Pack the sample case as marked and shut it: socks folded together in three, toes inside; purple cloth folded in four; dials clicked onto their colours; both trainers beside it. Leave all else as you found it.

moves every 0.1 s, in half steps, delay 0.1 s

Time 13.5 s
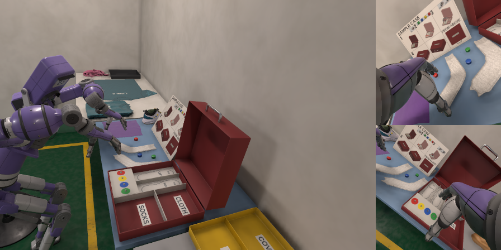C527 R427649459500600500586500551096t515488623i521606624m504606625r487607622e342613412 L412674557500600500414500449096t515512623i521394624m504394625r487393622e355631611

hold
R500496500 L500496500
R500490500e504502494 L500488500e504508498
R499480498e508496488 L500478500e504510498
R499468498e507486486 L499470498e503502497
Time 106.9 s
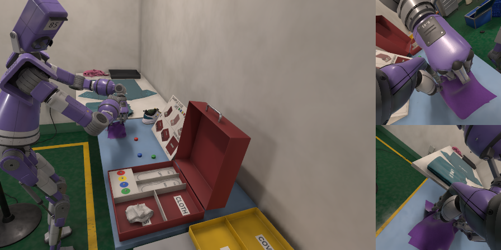C527 R391682601501600501459500591000t512535625i525547625m505551626r490544555e405639507 L408682609500600500458500591000t514458624i524448626m504458622r489457556e328630635

R502412495 L501412493e506462519
R512420471 L512420471500502500500
R523436447 L523436447
R534460421499502503500 L534460421500504500500
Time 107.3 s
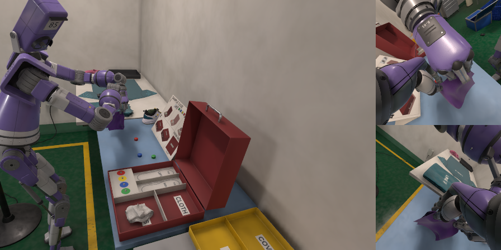C527 R391666599501600501459500591000t512535625i525547625m505551626r490544555e409634506 L409666607501600500458500591000t514458624i524448626m504458622r489457556e329624638

R538476408499504503500 L539474408500504500500
R533488417 L535488418
R526492437498502501500 L527490439500502500500
R513498469 L515496468
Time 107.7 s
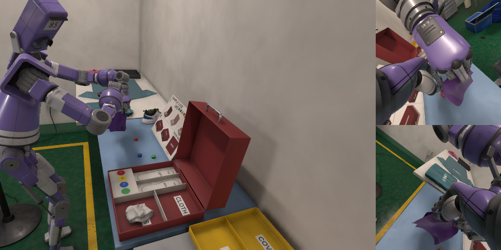C527 R399659581500600501461499592000t512535625i525547625m505551626r490544555e412630487 L417659589500600501460499592000t514458624i524448626m504458622r489457556e341623630

R504500490
R500500500
hold
hold
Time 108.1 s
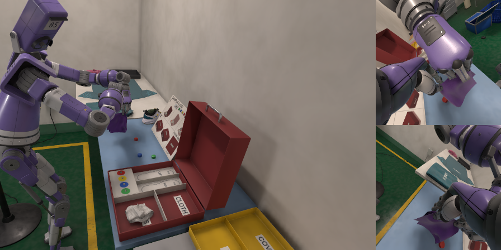C527 R400659578500600500461500592000t512535625i525547625m505551626r490544555e412630486 L418659586500600501461499592000t514457624i524448626m504458622r489457556e342623629

hold
hold
hold
hold
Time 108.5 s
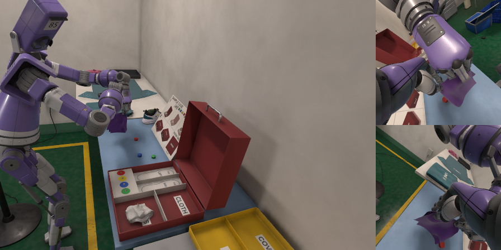C527 R400659578500600500461500592000t512535625i525547625m505551626r490544555e412629486 L418659586500600501461500592000t514457624i524448626m504458622r489457556e342623629

hold
B500499500
B501496499
B501493499
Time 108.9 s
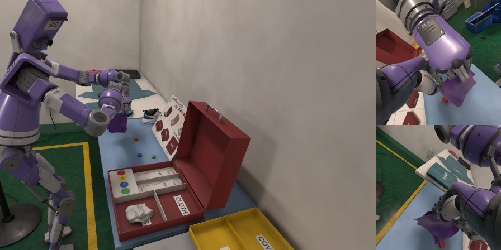C527 R400659578500600500461500592000t512535625i525547625m505551626r490544555e412630485 L418659586500600501461500592000t514457624i524448626m504458622r489457556e343623629

B502490498
B503488498
B503485497
B504482497
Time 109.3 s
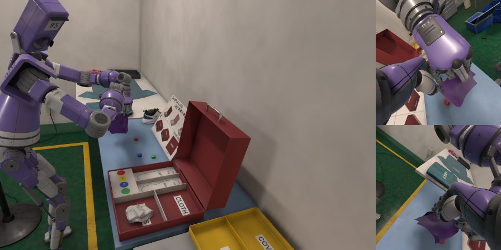C527 R403659575500600500461500592000t512535625i525547625m505551626r490544555e415630482 L421659583500600501461500592000t514457624i524448626m504458622r489457556e345623626

B504479496
B505477496
B505474495
B506472495
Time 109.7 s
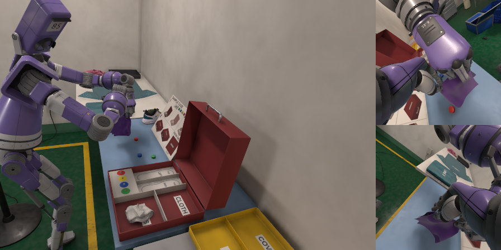C527 R410659567500600500462500593000t512535625i525547625m505551626r490544555e420630475 L427659575500600501462500593000t514457624i524448626m504458622r489457556e352623619

B506470494
B507468494
B507466494
B507465494
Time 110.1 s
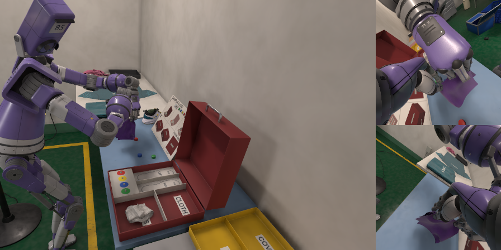C527 R420659555500600500464500593000t512535625i525547625m505551626r490544555e430630461 L438659562500600501464500593000t514457624i524448626m504458622r489457556e365623607

B507463493
B508461493
B508460493
B508460493
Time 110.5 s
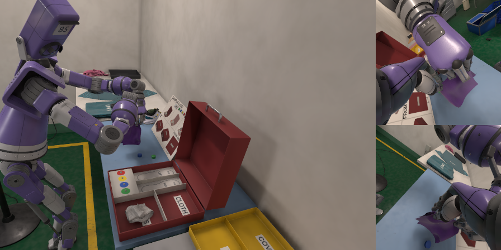C527 R431659541500600500466500594000t512535625i525547625m505551626r490544555e439630447 L449659548500600501466500594000t514457624i524448626m504458622r489457556e378623593

B509459492
B509458492
B509458492
B508459493
